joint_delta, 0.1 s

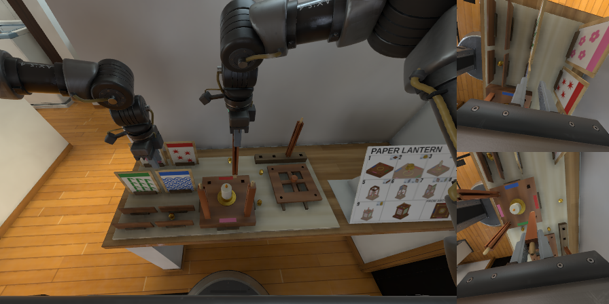R joints 121 1 -111 92 -69 30 88, 506 -32 297, 0 -1 -100, 100 5 0, 19. L joints 111 33 -118 111 -69 11 78, 500 244 199, 0 0 -100, 100 4 0, 24. Torso joints 698. Base. Head 0 48. Camera 129 -8 657, 67 0 -74, 0 -100 -1

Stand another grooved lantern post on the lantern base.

R486404504403501520509481 B500500500
